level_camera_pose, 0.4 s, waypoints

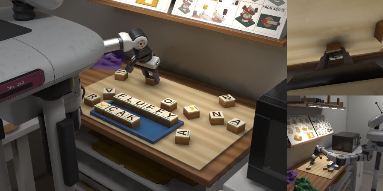R 35 740 1617, 26 90 36, -80 0 59, 40. Base. Camera 1624, 0 45 89, 100 0 0
R509685654526590536420500559040 B500500500

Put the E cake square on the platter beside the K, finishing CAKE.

R509677654525590536419500558038
